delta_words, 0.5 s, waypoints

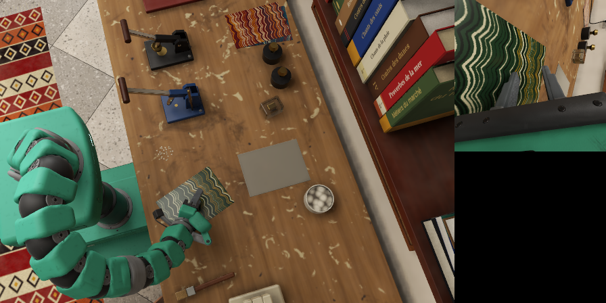R -95 1268 230, 28 58 77, 19 -82 55, 39. Camera 1300, 0 96 29, 100 0 0

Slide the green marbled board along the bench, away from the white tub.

R left 65 down 2 near 18 tipaway 0 open 2
